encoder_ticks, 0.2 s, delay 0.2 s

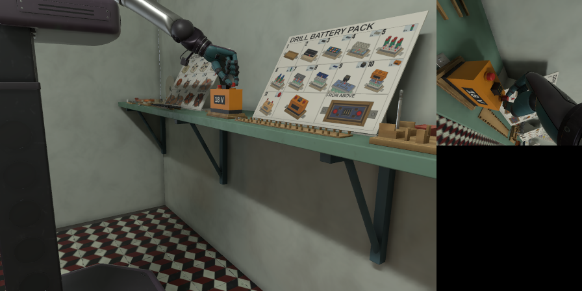R joints -66 80 -58 116 -27 -9 63, 511 -25 917, 2 -65 -76, 100 1 2, 2, tips 15 36 124, 16 60 125, 7 45 62, -10 43 56, -22 42 51. Torso joints 797. Base. Camera -66 -871 907, 52 83 -19, 85 -53 0
1293,2958,1384,3372,1743,1951,2766,2,15,36,124,16,60,125,7,45,62,-10,43,56,-22,42,51,797,0,0,2048

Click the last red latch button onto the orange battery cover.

1284,2992,1387,3362,1771,1957,2781,0,17,52,118,19,45,120,7,45,62,-10,44,55,-21,41,51,797,0,0,2048
